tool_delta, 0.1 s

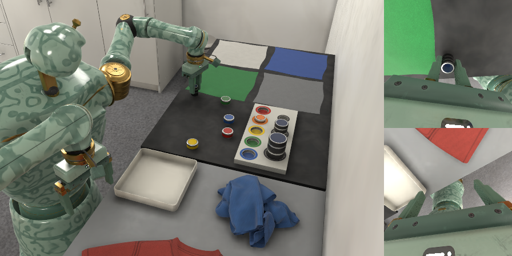R -245 640 578, 0 100 0, -60 0 -80, 110. L 9 739 1217, -1 100 0, -60 0 -80, 28. Base. Camera 1553, 0 61 79, 100 0 0

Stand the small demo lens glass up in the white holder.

R500500500 L502500477500500500497 B500500500
